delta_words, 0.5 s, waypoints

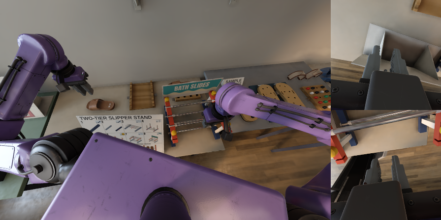R 193 470 169, 0 100 0, 99 0 16, 22. L -365 421 311, 0 100 0, 99 0 16, 22. Base. Head 17 63. Camera 751, 0 89 45, 100 0 0

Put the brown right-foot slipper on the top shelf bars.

R right 12 up 29 near 5 tipaway 0 L left 16 up 13 away 22 cw 8 tipright 1 open 40 B500500500 E499500
